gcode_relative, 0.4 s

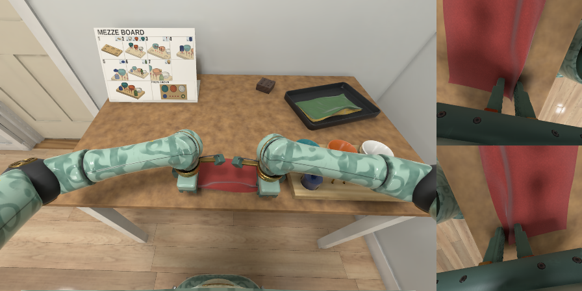R 398 -133 14, 8 -1 -100, 100 -2 8, 19. L 410 79 14, 7 -1 -100, -100 5 -7, 18. Base. Head 0 52. Camera 150 0 543, 62 0 -78, 0 -100 0

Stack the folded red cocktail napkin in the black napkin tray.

T1 G91 G1 X2.2 Y-0.1 Z-0.1 A0.0 B0.3 C-0.1 S13.4
T2 G91 G1 X1.5 Y-0.1 Z-0.1 A0.1 B-0.1 C0.0 S12.2
